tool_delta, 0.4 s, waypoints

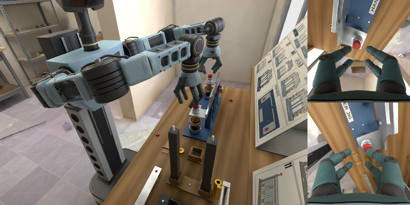R 107 367 550, 0 100 0, 69 0 -73, 32, tips 18 -24 131, 19 24 131, -19 23 131, -19 -24 131. L 268 361 831, 2 99 12, -99 0 12, 32, tips 19 24 131, 19 -24 131, -19 -23 131, -19 23 131. Base. Camera 543, -5 55 83, 100 10 0

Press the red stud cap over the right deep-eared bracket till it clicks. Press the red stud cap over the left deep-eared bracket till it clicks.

R500500500500500500499t500499500i500500500m500500500r500500500 L499518503500514500501t500500500i500500500m500500500r500500500 B500500500
